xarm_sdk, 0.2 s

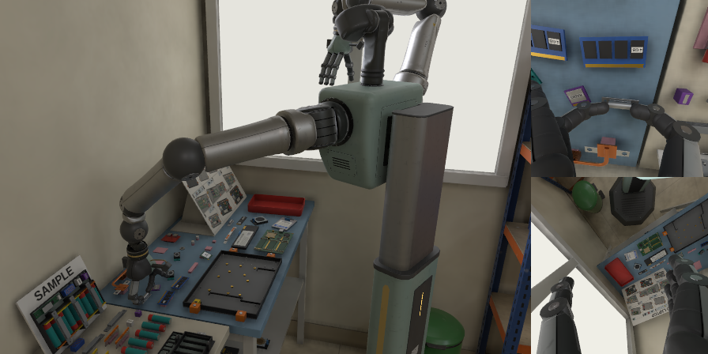R 292 -178 604, 0 0 -100, 0 100 0, 126, tips 0 -75 145, 23 74 147, 0 74 147, -23 74 147. L 426 575 9, 3 -6 -100, -49 87 -7, 25, tips 0 22 129, 23 -101 130, 0 -21 131, -23 -101 130. Base. Camera -615 1117 790, 66 -67 -34, -71 -70 0
right.set_servo_cartesian([292.4, -178.4, 603.7, 179.9, 0.0, -179.9])
right.set_gripper_position(850)
right.move_thumb(0.0, -75.3, 145.1)
right.move_index(23.0, 73.7, 146.7)
right.move_middle(0.0, 73.6, 146.7)
right.move_ring(-23.0, 73.6, 146.7)
left.set_servo_cartesian([425.9, 575.4, 9.3, -176.1, -0.4, -150.6])
left.set_gripper_position(172)
left.move_thumb(0.0, 22.5, 129.3)
left.move_index(23.0, -101.3, 130.4)
left.move_middle(0.0, -20.7, 131.2)
left.move_ring(-23.0, -101.3, 130.4)
base.move(0.0, 0.0, 0.0)

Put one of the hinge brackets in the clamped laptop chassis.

right.set_servo_cartesian([292.6, -178.4, 603.6, 179.9, 0.0, -179.9])
left.set_servo_cartesian([426.1, 575.5, 10.2, -176.1, -0.4, -150.6])
left.set_gripper_position(138)
left.move_thumb(0.0, 22.4, 127.4)
left.move_index(23.0, -98.2, 132.5)
left.move_middle(0.0, -15.7, 128.3)
left.move_ring(-23.0, -98.2, 132.5)
base.move(-0.1, 0.1, 0.0)
